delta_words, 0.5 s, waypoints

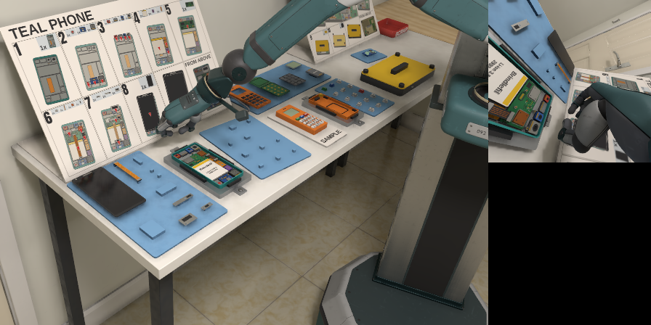R -121 658 1028, -24 89 38, -88 -4 -47, 5, tips 18 33 106, 18 61 108, 6 44 74. Base. Camera 1507, 4 58 81, 100 -7 0

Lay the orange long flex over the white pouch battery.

R left 93 down 9 near 104 tipaway 11 ccw 17 tipleft 6 open 1t500500500i500500500m500500501 B500500500
